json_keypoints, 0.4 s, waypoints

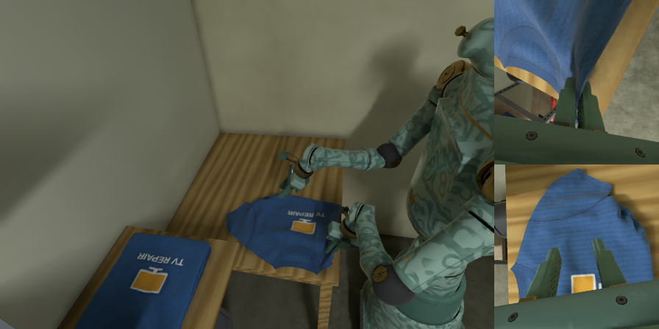R 569 -43 203, 58 4 -81, 8 -100 1, 39. L 379 95 63, 42 9 -90, -90 0 -43, 5. Base. Camera 392 758 1042, 27 -72 -64, -96 -25 -12
{"right": {"points": [499.4, -48.0, 300.9, 566.5, -13.5, 203.0, 571.4, -72.2, 203.4]}, "left": {"points": [328.1, 84.0, 170.7, 367.6, 94.9, 57.2, 390.3, 94.9, 67.9]}, "base": [0.0, 0.0, 0.000]}

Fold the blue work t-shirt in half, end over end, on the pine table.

{"right": {"points": [499.1, -48.3, 271.6, 566.1, -13.9, 173.6, 571.0, -72.6, 174.0]}, "left": {"points": [327.7, 83.7, 171.3, 368.0, 94.6, 58.3, 388.8, 94.7, 68.0]}}
